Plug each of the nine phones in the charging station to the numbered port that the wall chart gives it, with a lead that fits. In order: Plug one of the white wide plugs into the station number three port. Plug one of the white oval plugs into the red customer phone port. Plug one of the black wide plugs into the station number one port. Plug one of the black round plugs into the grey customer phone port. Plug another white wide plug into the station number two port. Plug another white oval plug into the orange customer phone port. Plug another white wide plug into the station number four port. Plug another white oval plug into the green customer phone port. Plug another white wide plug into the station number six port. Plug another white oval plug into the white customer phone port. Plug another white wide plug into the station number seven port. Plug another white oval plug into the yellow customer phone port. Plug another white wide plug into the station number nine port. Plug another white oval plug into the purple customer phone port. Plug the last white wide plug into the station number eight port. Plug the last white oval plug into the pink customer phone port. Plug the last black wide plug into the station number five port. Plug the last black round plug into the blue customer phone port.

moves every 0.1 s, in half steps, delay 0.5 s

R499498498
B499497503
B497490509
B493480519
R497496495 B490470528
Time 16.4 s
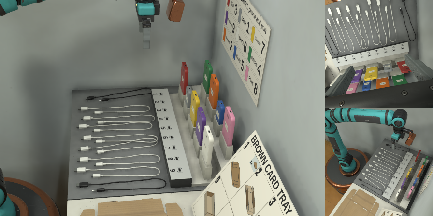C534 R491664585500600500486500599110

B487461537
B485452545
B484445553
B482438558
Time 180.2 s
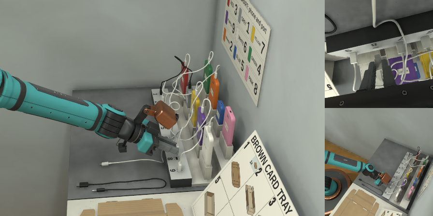C534 R519727527586550512486500599015

R499504498
R500508500
R498510501
R498510501
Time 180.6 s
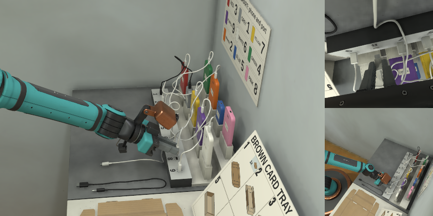C534 R519728527586550512486500599015

R497510500
R499510498
R499510498
R499510498
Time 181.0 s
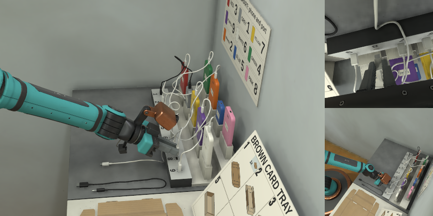C534 R519729527586550512486500599015

R499510498
R499510498
R499512498
R499516498500500500500
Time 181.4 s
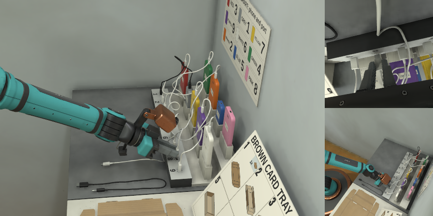C534 R519731527586550512486500599015

R499518498
R499518498
R499512498
R499498498500500503500
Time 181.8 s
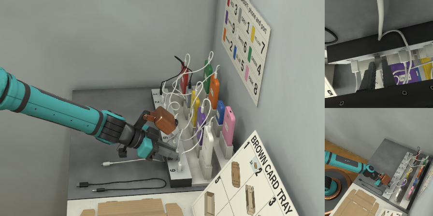C534 R519733527586549512486500599015

hold
hold
hold
hold
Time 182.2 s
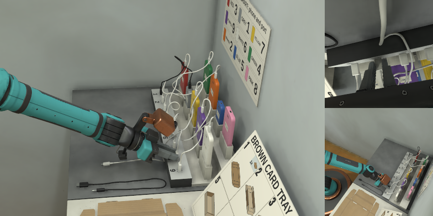C534 R519734527587548512486500599015

hold
R499498498500500500514
R499498498500500500513
hold
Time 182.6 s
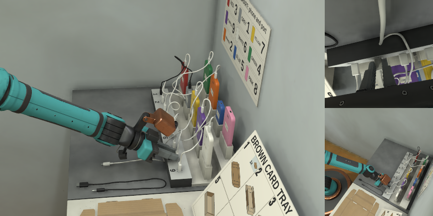C534 R519734527586549512486500599015

hold
R486492498498500501500
R459484494500500503500
R440480491499500508500
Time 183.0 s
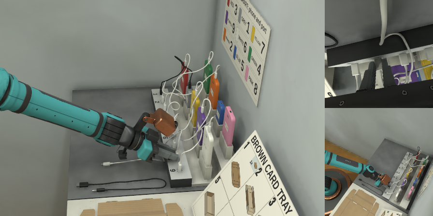C534 R519734527586549512486500599029

R438486492497500519505
R448498495495500531500
R456506499495500538500
R458506503496500539497
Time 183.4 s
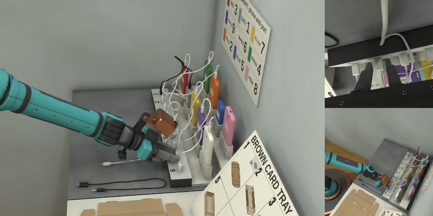C534 R517733527586550512486500599028

R455506502494500541500
R453508503494500543500
R452508502494500543500
R451508503495500545500
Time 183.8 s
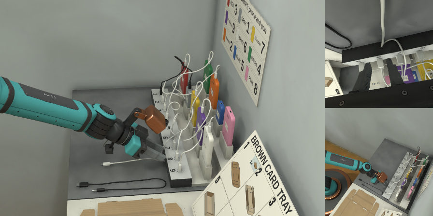C534 R507732526577562511486500599033

R450508501493500546500
R450506501493500546500
R450506498493500546500
R450504498493500546500
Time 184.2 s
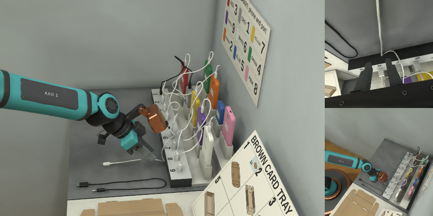C534 R499734526559580508486500599030

R450504498493500546500
R451504500493500546500
R450502498492500545500
R448500500492500545500
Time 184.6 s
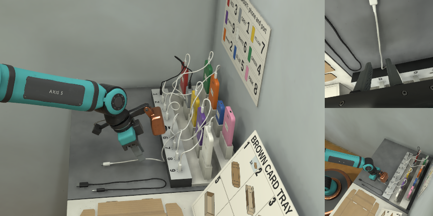C534 R490735527535594505486500599030

R448500500492500545500
R450500498493502546500
R452500497493502546500
R452498497492502545500
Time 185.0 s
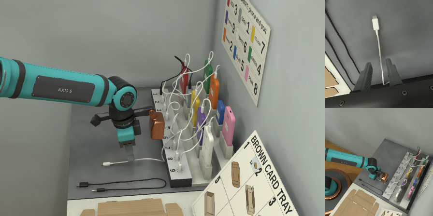C534 R482736527508600501486500599030

R457498498493500539500
R462498498494500533500
R472498498494500526500
R479496498497500519500
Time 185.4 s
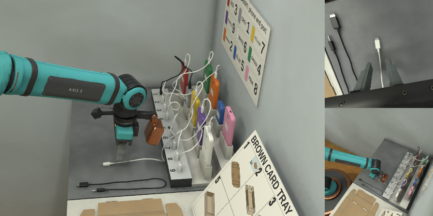C534 R473736528480598498486499599030

R489498498498500511500
R494498499
hold
hold
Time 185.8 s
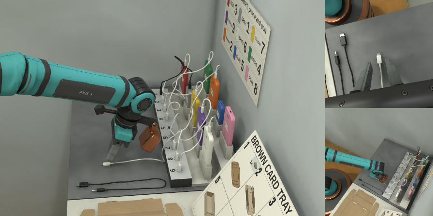C534 R466736528460591495486500599030

R499498498
R499498498500500500495
R503506498500506500500
R506516498500514500500
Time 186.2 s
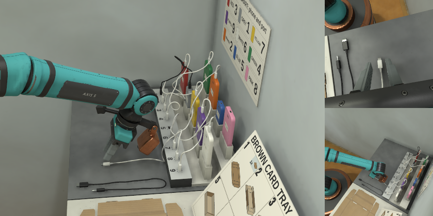C534 R464736528455589494486500599030

R506528498500516500500
R503532498500514500500
R498532497
R494528499
R494518499
